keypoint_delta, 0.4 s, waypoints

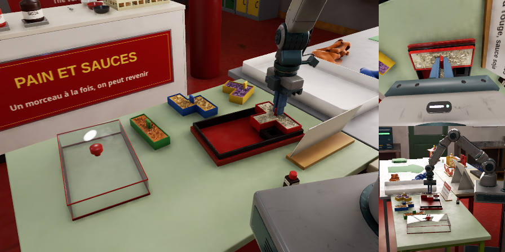R 262 469 777, -2 100 0, 39 0 -92, 8. Base. Camera 536, -1 56 83, 100 2 0

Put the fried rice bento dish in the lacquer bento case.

R500512500503499493497499507
